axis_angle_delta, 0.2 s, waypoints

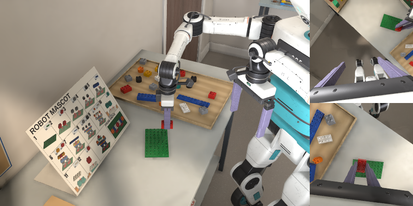R 509 -229 79, -1 1 -100, 45 89 0, 30. L 368 60 277, 0 0 -100, 0 -100 0, 128. Base. Camera 977 673 1001, -32 -71 -63, -91 42 0

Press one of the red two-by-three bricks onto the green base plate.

right position: 3.7 2.7 -0.8; rotation: -0.13 -0.25 0.96 1.6; gripper: 0.0
left position: 0.0 0.0 0.0; rotation: -0.73 0.69 0.00 0.1
base: 0.0 0.0 0.0
